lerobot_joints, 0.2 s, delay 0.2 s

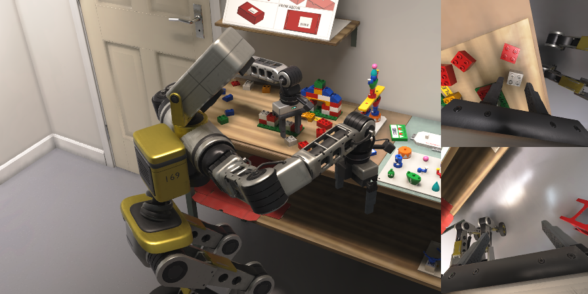R joints 25 118 -10 108 119 -97 12, 292 -447 159, 0 0 -100, 0 -100 0, 110. L joints 99 22 -86 99 -81 96 -14, 411 42 55, 0 0 -100, -100 2 0, 46. Torso joints 216. Base. Camera -455 -1324 1074, 34 76 -55, 89 -45 -8
{"right_j1.pos": 25.4, "right_j2.pos": 117.8, "right_j3.pos": -10.5, "right_j4.pos": 108.4, "right_j5.pos": 119.4, "right_j6.pos": -97.5, "right_j7.pos": 11.6, "right_grip.pos": 100, "left_j1.pos": 98.5, "left_j2.pos": 22.2, "left_j3.pos": -86.3, "left_j4.pos": 98.8, "left_j5.pos": -81.0, "left_j6.pos": 95.8, "left_j7.pos": -13.5, "left_grip.pos": 42, "t1.pos": 215.9, "forward.pos": 0.0, "left.pos": 0.0, "turn_left.pos": 0.0}

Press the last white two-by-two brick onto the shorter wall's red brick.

{"right_j1.pos": 25.4, "right_j2.pos": 117.8, "right_j3.pos": -10.5, "right_j4.pos": 108.4, "right_j5.pos": 119.4, "right_j6.pos": -97.5, "right_j7.pos": 11.5, "right_grip.pos": 100, "left_j1.pos": 98.4, "left_j2.pos": 22.0, "left_j3.pos": -86.3, "left_j4.pos": 98.9, "left_j5.pos": -81.1, "left_j6.pos": 95.6, "left_j7.pos": -13.6, "left_grip.pos": 42, "t1.pos": 215.9, "forward.pos": 0.0, "left.pos": 0.0, "turn_left.pos": 0.0}
